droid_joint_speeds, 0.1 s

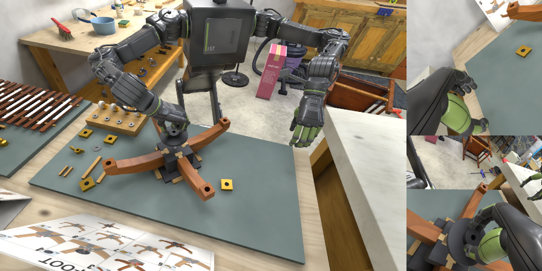R joints 69 54 -56 80 112 -96 -76, 468 -286 932, -1 1 -100, -22 98 1, 26, tips 15 28 124, 24 67 125, 6 69 125, -10 43 56, -22 42 51. L joints 91 37 -89 90 74 -58 27, 584 104 943, 1 1 -100, -86 51 0, 59, tips 15 -10 124, 21 -83 125, 4 -84 125, -12 -84 122, -27 -83 111. Torso joints 369. Base. Camera 922 -345 1385, -65 24 -72, 28 96 7

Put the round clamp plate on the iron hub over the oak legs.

[-0.02, -0.06, -0.03, -0.10, -0.05, -0.01, -0.06, 0.89, 0.000, 0.000, 0.000, 0.000, 0.000, 0.000, 0.000, 0.000, 0.000, 0.000, 0.000, 0.000, 0.000, 0.000, 0.000, 0.00, 0.00, 0.00, 0.00, 0.00, 0.00, 0.00, 0.39, 0.000, 0.000, 0.000, 0.000, 0.000, 0.000, 0.000, 0.000, 0.000, 0.000, 0.000, 0.000, 0.000, 0.000, 0.000, 0.000, 0.000, 0.000, 0.00]
